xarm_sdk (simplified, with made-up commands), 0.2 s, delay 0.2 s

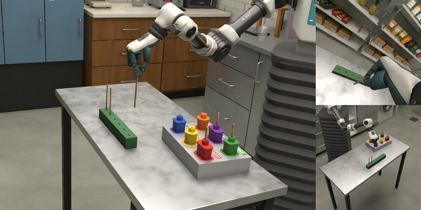R 542 -532 223, 3 -3 -100, 66 -75 4, 0, tips 15 38 124, 17 50 125, 6 45 63, -10 42 57, -22 41 51. Base. Camera 1779 43 641, -87 -34 -36, -39 92 7
arm.set_servo_cartesian([542.3, -532.2, 223.0, 177.9, -0.1, 41.1])
arm.set_gripper_position(0)
arm.move_thumb(15.0, 38.2, 124.5)
arm.move_index(16.7, 50.3, 125.3)
arm.move_middle(6.3, 44.6, 63.2)
arm.move_ring(-10.0, 41.5, 56.7)
arm.move_little(-21.5, 41.0, 51.2)
base.move(0.0, 0.0, 0.0)

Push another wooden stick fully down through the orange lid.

arm.set_servo_cartesian([517.4, -433.4, 249.2, 178.6, -0.7, 40.0])
arm.move_thumb(16.2, 47.9, 121.6)
arm.move_index(17.8, 41.9, 122.5)
arm.move_middle(6.3, 44.4, 63.1)
arm.move_ring(-10.5, 41.9, 56.5)
arm.move_little(-21.4, 41.6, 51.1)
base.move(-0.1, 0.0, 0.0)
